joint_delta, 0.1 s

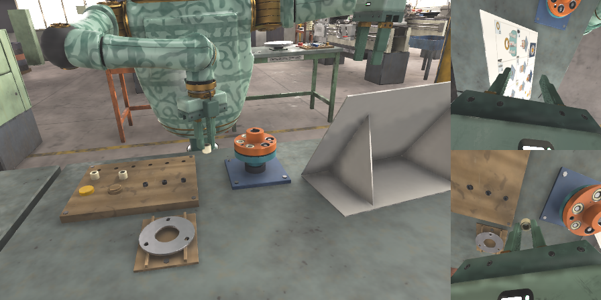R joints 87 12 -95 100 -130 102 25, 392 9 115, 0 0 -100, -52 85 0, 21. L joints 105 74 -83 106 147 -128 -9, 412 387 297, 2 -9 -100, -100 -2 -2, 60. Torso joints 397. Base. Camera 1065 1 408, -90 8 -43, 11 99 -5

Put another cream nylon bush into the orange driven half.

R516419512446509517517479 L500500500500500501499500 B500500500
